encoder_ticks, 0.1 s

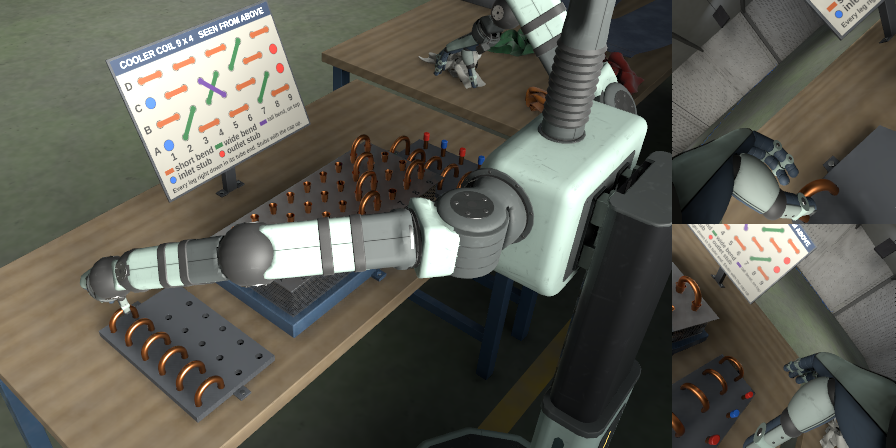R joints 140 -7 -61 116 -60 0 -15, 466 -377 1117, 0 1 -100, 100 1 0, 81, tips 13 -10 103, 18 89 104, 3 90 105, -11 90 102. L joints 93 51 44 48 4 -25 -58, 640 472 931, 12 -19 -97, -99 1 -13, 19, tips 12 -3 104, 18 -34 97, 4 -35 94, -8 -27 57. Torso joints 803. Base. Camera -271 883 1838, 51 -59 -63, -75 -66 0
3643,1966,1358,3366,1363,2045,1872,81,13,-10,103,18,89,104,3,90,105,-11,90,102,3105,2631,2548,2593,2098,1764,1389,19,12,-3,104,18,-34,97,4,-35,94,-8,-27,57,803,0,0,2048

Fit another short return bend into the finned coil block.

3643,1966,1358,3365,1363,2045,1873,81,13,-10,103,18,89,104,3,90,105,-11,90,102,3096,2627,2551,2587,2093,1764,1392,19,12,-4,104,18,-34,97,4,-35,95,-8,-27,57,803,0,0,2048
